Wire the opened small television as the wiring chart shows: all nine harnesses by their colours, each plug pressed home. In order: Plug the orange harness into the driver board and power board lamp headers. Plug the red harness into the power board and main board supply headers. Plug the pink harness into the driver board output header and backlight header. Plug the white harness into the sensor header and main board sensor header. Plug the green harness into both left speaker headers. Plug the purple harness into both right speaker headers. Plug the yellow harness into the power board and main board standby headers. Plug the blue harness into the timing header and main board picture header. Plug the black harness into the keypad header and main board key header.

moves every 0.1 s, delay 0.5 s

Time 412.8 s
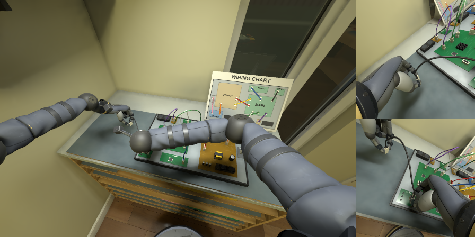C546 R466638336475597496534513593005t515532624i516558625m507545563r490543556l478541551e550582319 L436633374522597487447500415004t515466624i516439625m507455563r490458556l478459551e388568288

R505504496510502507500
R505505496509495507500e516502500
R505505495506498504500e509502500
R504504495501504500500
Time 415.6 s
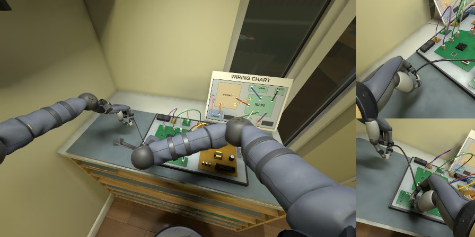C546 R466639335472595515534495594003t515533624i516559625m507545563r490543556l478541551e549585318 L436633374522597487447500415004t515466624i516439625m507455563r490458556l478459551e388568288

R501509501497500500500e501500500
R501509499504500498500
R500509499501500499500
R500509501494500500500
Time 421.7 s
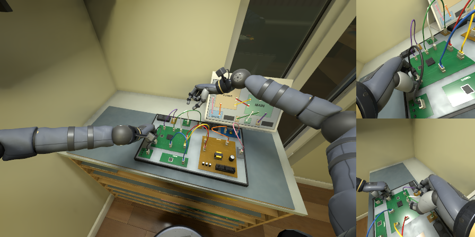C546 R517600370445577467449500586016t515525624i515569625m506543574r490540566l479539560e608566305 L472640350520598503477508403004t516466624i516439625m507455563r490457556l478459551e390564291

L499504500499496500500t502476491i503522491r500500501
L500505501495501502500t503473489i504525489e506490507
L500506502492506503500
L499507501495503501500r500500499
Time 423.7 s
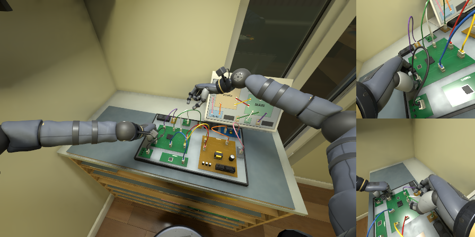C546 R517599370445577467449500586016t515525624i515569625m506543574r490540566l479539560e608566305 L472640351518598502477506403002t516465624i516440625m507455563r490457556l478459551e391562292

L498507499503500499500e498507497
L498507501498500501500
Lt503467483l500499500
L498507501498499501500
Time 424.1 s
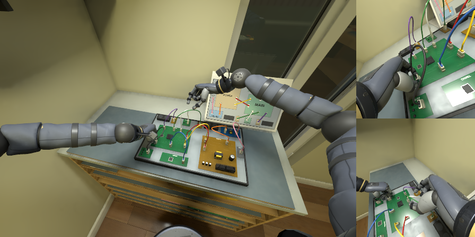C546 R517599370445577467449500586016t515525624i515569625m506543574r490540566l479539560e608566305 L472641350519598504477508403002t516465624i516440625m507455563r490457556l478459551e391563292

hold
hold
R501500500t500494500i500505500 L499504500t502474489i505527488
R503499499500501499500t500486500i500514500 L500501500t500491497i501510497
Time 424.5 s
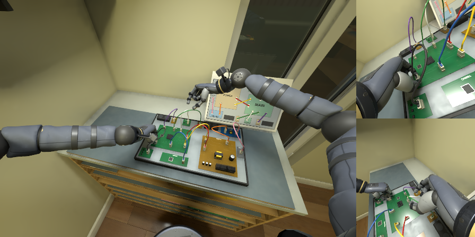C546 R517599370445577467449500586016t515525624i515569625m506543574r490540566l479539560e608566305 L472641351519598504477508403002t517464624i516439625m507455563r490457556l478458551e391564292

R507497495500503498500t500483500i500517500 L500501500t500501500i500499500
R510495492501504498500 L499500500t500502500i500498500
R512493489501505497500 L496496500t500502500i500497500
R514492487501505496500 L493491501t500503500i500497500
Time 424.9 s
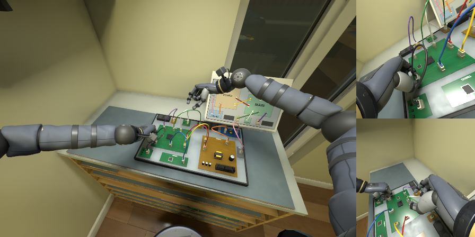C546 R517599370445577467449500586018t515524624i515570625m506543574r490540566l479539560e609566305 L472641350519598503477508403002t517464624i516439625m507455563r490457556l478458551e391563292

R514492487501505496500 L491481502t500507500i500494500m500500502r500502504l501502503
R514493487501506496500e515487485 L490472502t499506500i499496500m499502507r500501504l501503504e492477495
R514493487501506496500e508490492 L491461502500499501500m499502508r500502507l500501503e493470495
R515492487502505496500e513491485 L494454501500498502500m500500507l500501502e494467494
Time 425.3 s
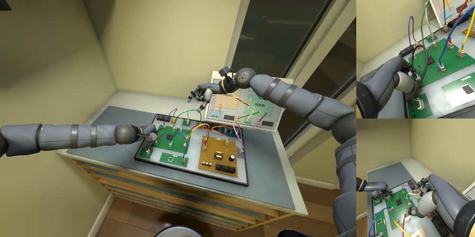C546 R522597366446579472455501589043t515507624i515586625m506543574r490540566l479539560e613563301 L471640350519598503478507403007t516468624i515436625m507455563r490457556l478458551e391563291

R515492487502505496500 L497448500500498502500i500501500m500500502r500500504l500500502e497466494
R515492487501505496500 L500445500500498502500t499506500i500496500m500500502r500500502e499465494
R515493487501506496500 L500446499499497502500t499514500i500487500m500500502r500500502l500500502e500466493
R515493487501506496500 L496448498499496502500t500518500i500483500
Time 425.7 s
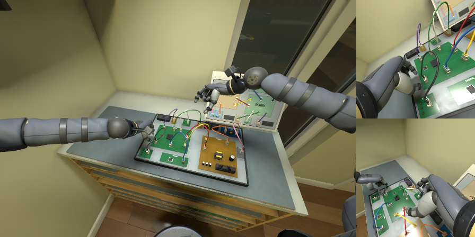C546 R528593361449583478462502593043t515507624i515587625m506543574r490540566l479539560e620558294 L467626351518598503479507403014t516474624i515431625m506458570r490459562l478460555e388553289

R514493487501505496500 L488456493499496500500m500499501l500500502
R513493487501505496500 L478464487499494497500t500507500r500500501
R513492487501505496500 L465475481498492494500
R513492487501505496500 L456484476497491491500l501500501e467506453
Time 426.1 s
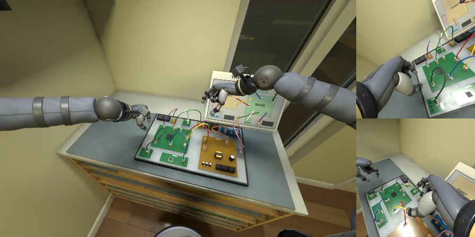C546 R535590356452586484471501596043t515507624i515587625m506543574r490540566l479539560e625555287 L466603351515599504483507402028t515483624i515422625m506457573r490460565l478461557e386539286

R513493487501505495500 L452489473497491490500e468510446
R513492488501505495500 L452490473497491491500
R513493489501505496500 L457491475497492492500
R512495490501505497500 L464493479498493493500
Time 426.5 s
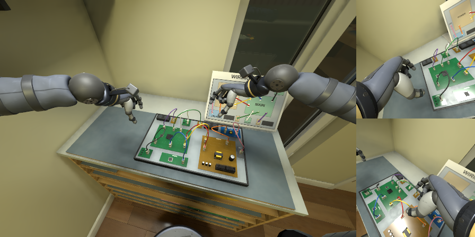C546 R542587350456589489479501598043t515507624i515587625m506543574r490540566l479539560e629553280 L455589344521598504493505400043t515493624i515414625m506456574r490460566l478460559e379533274

R508497493 L474495485498495495500
R505498497500501499500 L484497491499497497500
L493499497499498498500
hold
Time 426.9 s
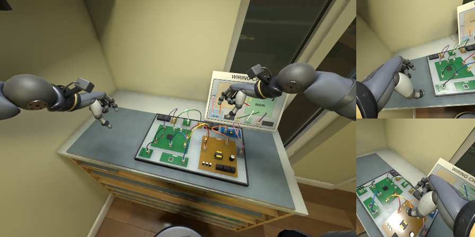C546 R548584345461592494487500599043t515507624i515587625m506543574r490540566l479539560e632552275 L436585333533594504507502400043t515494624i515414625m506456574r490460566l479461559e366540251

R500500500
hold
hold
hold
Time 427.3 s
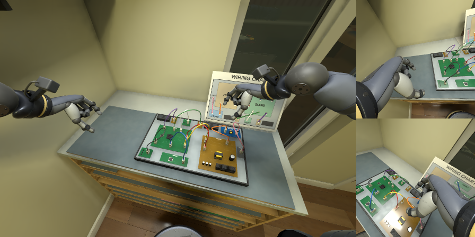C546 R549583344462593496489500599043t515507624i515587625m506543574r490540566l479539560e633552272 L430583330538593504511500401043t515494624i515414625m506456574r490460566l479461559e363545241

hold
hold
hold
hold
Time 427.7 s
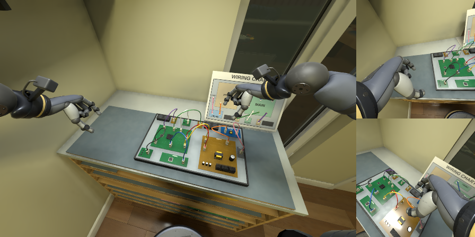C546 R549583344462593495489500599043t515507624i515587625m506543574r490540566l479539560e633552272 L430583330538593504511500401043t515494624i515414625m506456574r490460566l479461559e363545241

hold
hold
hold
hold
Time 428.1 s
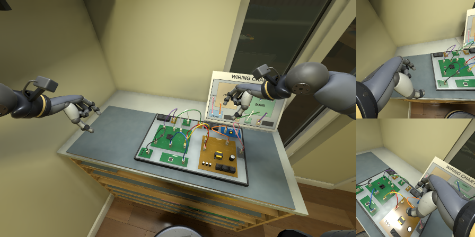C546 R549583344462593495489500599043t515507624i515587625m506543574r490540566l479539560e633552272 L430583330538593504511500401043t515494624i515414625m506456574r490460566l479461559e363545241

hold
hold
hold
hold
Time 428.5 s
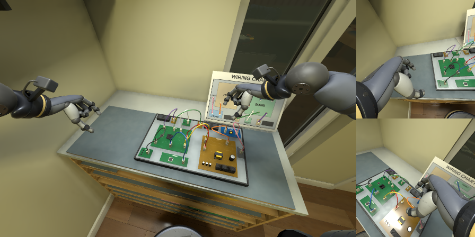C546 R549583344462593495489500599043t515507624i515587625m506543574r490540566l479539560e633552272 L430583330538593504511500401043t515494624i515414625m506456574r490460566l479461559e363545241

done
